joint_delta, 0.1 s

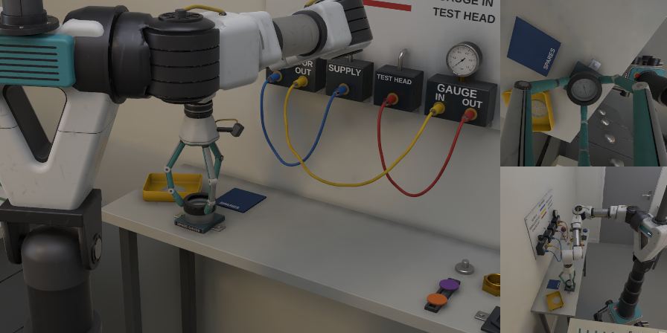R joints 88 36 -115 108 79 -66 -79, 529 -124 50, 0 0 -100, -90 43 0, 63, tips 0 -36 198, 33 20 199, -34 20 199. Torso joints 482. Base. Camera -1067 -453 841, 91 13 -40, 14 -99 0

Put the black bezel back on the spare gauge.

R495497499495496504500485t500534491i451472480m549472480 B500500500
